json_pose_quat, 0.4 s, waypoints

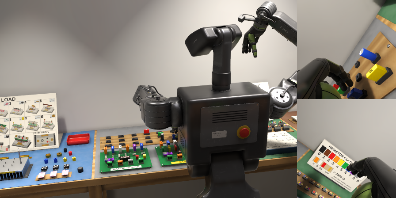R 424 -285 469, 0 0 -100, 100 0 0, 96, tips 15 -12 123, 21 106 124, 4 106 125, -13 107 122, -28 104 102. L 539 53 38, 30 44 -85, -94 -4 -35, 17, tips 15 -31 124, 24 -63 125, 6 -63 125, -10 -42 60, -21 -40 55. Base. Camera -997 371 753, 94 -11 -31, -13 -99 -5
{"right": {"position": [0.424, -0.285, 0.469], "rotation": [0.002, -0.706, -0.708, -0.001], "gripper": 0.096, "thumb": [0.015, -0.012, 0.123], "index": [0.021, 0.106, 0.124], "middle": [0.004, 0.106, 0.125], "ring": [-0.013, 0.107, 0.122], "little": [-0.028, 0.104, 0.102]}, "left": {"position": [0.539, 0.053, 0.038], "rotation": [0.274, -0.722, 0.635, 0.036], "gripper": 0.017, "thumb": [0.015, -0.031, 0.124], "index": [0.024, -0.063, 0.125], "middle": [0.006, -0.063, 0.125], "ring": [-0.010, -0.042, 0.060], "little": [-0.021, -0.040, 0.055]}, "base": [0.000, 0.000, 0.000]}

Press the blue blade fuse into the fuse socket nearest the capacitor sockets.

{"right": {"rotation": [0.002, -0.706, -0.708, 0.000]}, "left": {"position": [0.540, 0.053, 0.056], "rotation": [0.194, -0.724, 0.662, 0.016], "thumb": [0.015, -0.030, 0.124], "middle": [0.006, -0.064, 0.125], "ring": [-0.010, -0.040, 0.066], "little": [-0.021, -0.039, 0.058]}}
